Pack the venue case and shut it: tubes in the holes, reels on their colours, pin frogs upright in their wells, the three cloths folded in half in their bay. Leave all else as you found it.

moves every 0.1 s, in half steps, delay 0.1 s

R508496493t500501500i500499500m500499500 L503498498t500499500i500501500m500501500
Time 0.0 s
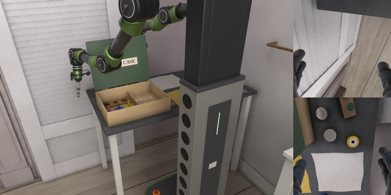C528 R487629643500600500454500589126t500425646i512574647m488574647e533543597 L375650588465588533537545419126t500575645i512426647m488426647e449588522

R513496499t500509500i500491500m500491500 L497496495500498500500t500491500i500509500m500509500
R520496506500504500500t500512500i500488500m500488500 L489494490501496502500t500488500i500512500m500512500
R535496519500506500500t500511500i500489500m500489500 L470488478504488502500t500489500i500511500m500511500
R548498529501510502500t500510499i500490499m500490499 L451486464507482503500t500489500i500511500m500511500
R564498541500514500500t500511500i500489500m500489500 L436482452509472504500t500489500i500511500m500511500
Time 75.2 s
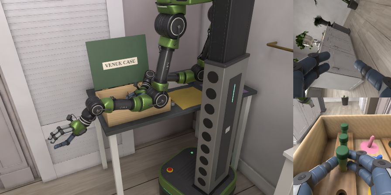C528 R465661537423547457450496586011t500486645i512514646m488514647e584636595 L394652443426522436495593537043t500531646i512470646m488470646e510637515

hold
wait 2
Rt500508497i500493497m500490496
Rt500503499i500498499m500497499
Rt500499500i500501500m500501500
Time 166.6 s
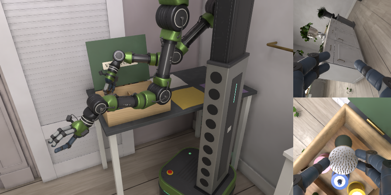C528 R433653563474596506532502595043t500471645i512531647m488530646e540602590 L404642425432522430492593536043t500531646i512470647m488470647e513627508

R477560512
R486550511
R489540509
R494528506
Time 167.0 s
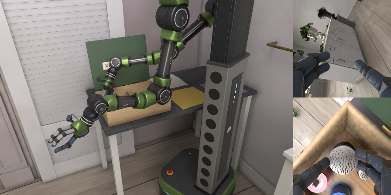C528 R428664564474596506532503595043t500471645i512531647m488530646e533595590 L404642425432521430492593536043t500531646i512470647m488470646e513627508

R498516504t500520495i500480495m500481495
R502506503500502500500
hold
R503496501
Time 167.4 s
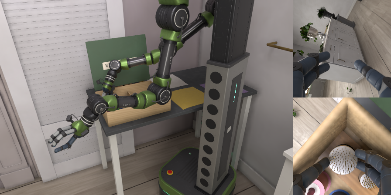C528 R427668565474597506532503595043t500470645i512530647m488530646e531592590 L404642425432521430492593536043t500531646i512470647m488470646e513627508

hold
hold
R503498501
R503500501
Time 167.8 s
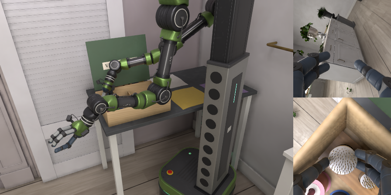C528 R427668565475597506533503595043t500470645i512530647m488530646e530591590 L404642425432521430492593536043t500531646i512470647m488470647e513627508

R503502501
R503502501
R505502501
R505502501
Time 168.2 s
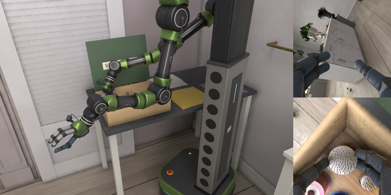C528 R427669565475597506533503595043t500470645i512530647m488530646e530590590 L404642425432521430492593536043t500531646i512470647m488470647e513627508

hold
R503500501
hold
hold
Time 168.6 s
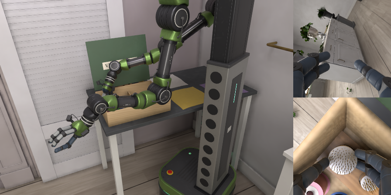C528 R427669565475597506533503595043t500470645i512530647m488529646e529590590 L404642425432521430492593536043t500531646i512470647m488470646e513627508

R504498500
Rt500522493i500482495m500483495
hold
hold
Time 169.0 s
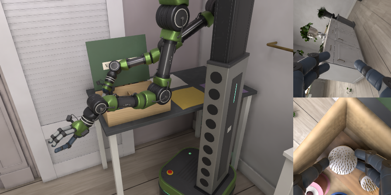C528 R427669565475597506533503595043t500470645i512530647m488530646e529590590 L404642425432521430492593536043t500531646i512470647m488470646e513627508

R504500500t500517496i500486497m500487497
Rt500506499i500495499m500495499
Rt500499500i500501500m500501500
Rt500498500i500502500m500502500
Rt500497500i500503500m500504501
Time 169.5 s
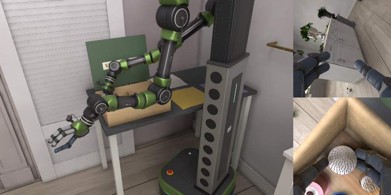C528 R427669565475597506532502595046t500468646i512531647m488530646e529589590 L404642425432521430492593536043t500531646i512470647m488470647e513627508

Rt500496500i500504500m500505501
hold
Rm500506501
Rt500498500m500506501
Rm500507501
